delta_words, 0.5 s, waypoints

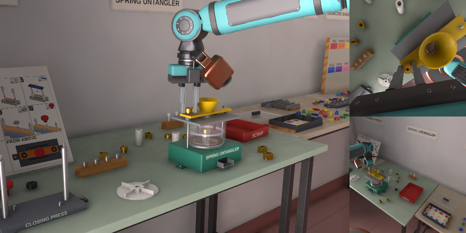R 43 227 1085, 0 100 0, 97 0 26, 24. Camera 396, 0 23 97, 100 -2 0

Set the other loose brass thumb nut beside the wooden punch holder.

R up 2 ccw 38 close 8
